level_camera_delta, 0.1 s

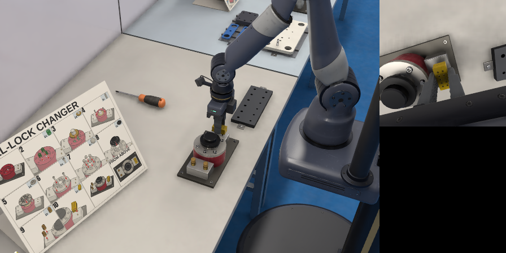R 97 997 1128, 0 100 0, 42 0 91, 21. Base. Camera 1069, 0 66 75, 100 0 0

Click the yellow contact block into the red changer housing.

R499503501500500500491 B500500500
